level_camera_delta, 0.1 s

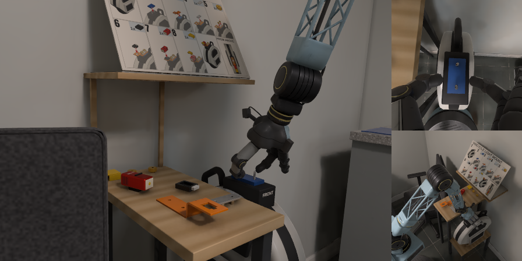R 158 232 800, -27 89 37, 78 -3 62, 54, tips 0 -41 161, 30 123 158, 0 36 163, -30 120 161. Base. Camera 1059, 1 15 99, 100 -3 0

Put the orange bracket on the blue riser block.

R489476486497493495511t500494513i500501499m500505512r500505496
